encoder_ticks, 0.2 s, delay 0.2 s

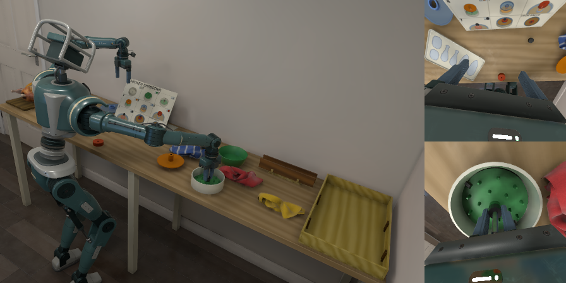R joints 92 67 -109 56 -80 76 -101, 470 -590 46, -1 -1 -100, 100 -2 -1, 26. L joints 132 35 -109 90 -56 97 -129, 449 173 337, 0 0 -100, 0 -100 0, 110. Torso joints 409. Base. Camera -538 -1460 941, 67 58 -46, 70 -70 13
3091,2807,809,2680,1140,2918,896,26,3554,2451,805,3074,1407,3153,582,110,409,0,0,2048

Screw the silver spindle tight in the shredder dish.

3113,2800,763,2676,1165,2901,1487,0,3558,2448,802,3070,1410,3153,579,110,408,0,0,2048
